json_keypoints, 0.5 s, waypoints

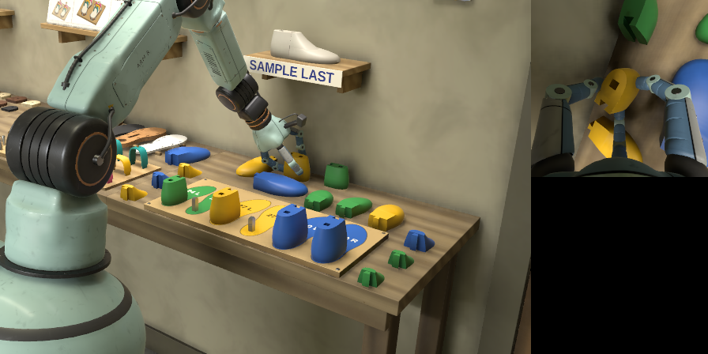R 653 21 38, 55 -30 -78, -79 12 -61, 49, tips 0 -32 145, 29 16 146, -28 16 145. Base. Camera -596 -747 552, 77 53 -35, 57 -82 3
{"arm": {"points": [586.2, 56.8, 131.2, 680.0, 16.8, 59.2, 625.5, 25.1, 17.0], "thumb": [0.0, -32.3, 145.2], "index": [28.8, 16.5, 145.6], "middle": [-28.3, 16.2, 145.4]}, "base": [0.0, 0.0, 0.000]}

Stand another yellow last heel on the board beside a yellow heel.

{"arm": {"points": [553.8, 64.5, 169.0, 637.8, 21.7, 89.8, 594.7, 31.8, 57.5], "thumb": [0.0, -21.2, 142.1], "index": [13.4, 8.2, 139.2], "middle": [-13.9, 8.2, 140.0]}, "base": [0.2, 0.0, 0.000]}
